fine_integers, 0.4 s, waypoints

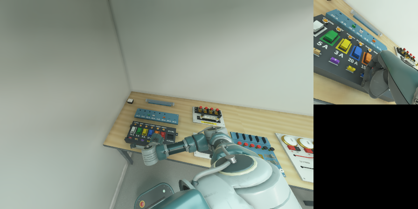R 379 -135 41, 11 -7 -99, 75 -65 13, 0, tips 17 41 104, 19 51 106, 7 44 66, -10 40 59, -21 40 53. Base. Camera 120 -35 751, 60 -27 -75, -41 -91 0
37865,-13538,4103,27569,12574,1118,0,1666,4084,10377,1948,5077,10601,682,4358,6571,-1000,4019,5864,-2138,4027,5339,0,0,0

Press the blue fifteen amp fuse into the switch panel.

39558,-14080,5463,27564,12607,896,646,1696,3086,10803,1731,6269,10837,583,4353,6982,-971,4016,6475,-2124,3930,5920,24,3,9
